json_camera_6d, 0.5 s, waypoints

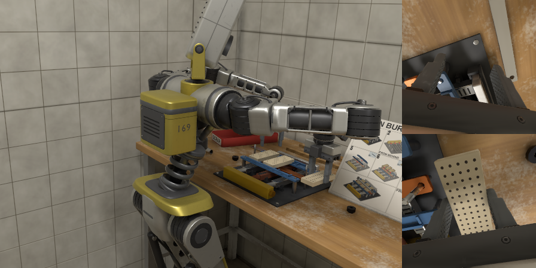R 393 141 1356, -4 95 30, 61 26 -75, 49. L 293 39 1698, -3 96 29, 100 1 9, 65. Base. Camera 602, 3 -96 -29
{"right": {"position": [0.393, 0.141, 1.356], "rotation": [0.795, -0.149, 0.588, 0.606, 0.258, -0.753], "gripper": 0.049}, "left": {"position": [0.293, 0.039, 1.698], "rotation": [-0.079, -0.295, 0.952, 0.996, 0.008, 0.085], "gripper": 0.065}, "base": [0.000, 0.000, 0.000]}

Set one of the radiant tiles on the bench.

{"right": {"position": [0.400, 0.195, 1.352], "rotation": [0.795, -0.151, 0.588, 0.606, 0.254, -0.754], "gripper": 0.039}, "left": {"position": [0.275, 0.027, 1.648], "rotation": [0.279, -0.274, 0.920, 0.960, 0.115, -0.257], "gripper": 0.065}, "base": [0.000, 0.000, 0.000]}
